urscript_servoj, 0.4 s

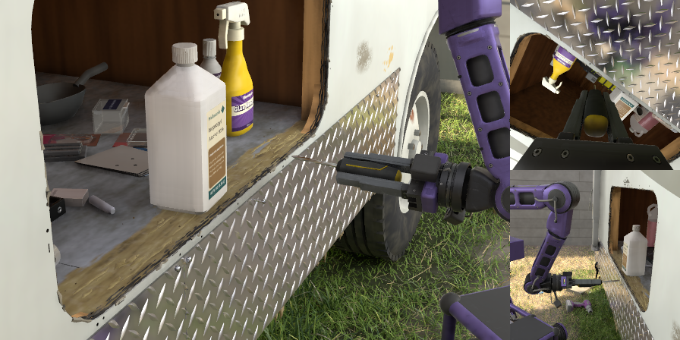R joints -23 79 5 129 -23 -114 -46, 393 283 24, 71 70 0, -60 61 -51, 28. Torso joints 56. Camera -585 794 461, 87 -32 -37, -35 -94 0
servoj([-0.3953, 1.3814, 0.0792, 2.2490, -0.4065, -1.9960, -0.7966])
rq_move(166)
set_torso([0.056])

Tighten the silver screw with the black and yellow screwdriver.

servoj([-0.4411, 1.4963, 0.1704, 2.1930, -0.3659, -2.0310, -1.1607])
rq_move(255)
